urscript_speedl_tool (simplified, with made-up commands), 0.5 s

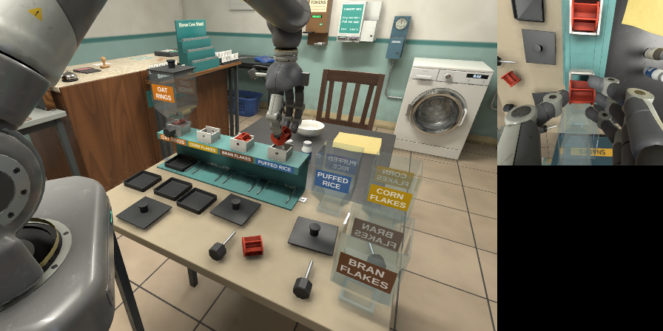R 94 284 744, 0 100 0, 49 0 87, 39, tips 0 -29 176, 30 21 176, 0 33 179, -30 21 176. Base. Camera 512, 0 48 88, 100 0 0

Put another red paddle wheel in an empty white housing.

speedl(in_tool([0.000, -0.003, 0.016, -0.08, 0.01, -0.03]), a=5)
rq_move(215)
set_thumb([0.000, 0.000, 0.000])
set_index([0.000, 0.000, 0.000])
set_middle([0.000, 0.000, 0.000])
set_ring([0.000, 0.000, 0.000])
set_base([0.000, 0.000, 0.000])
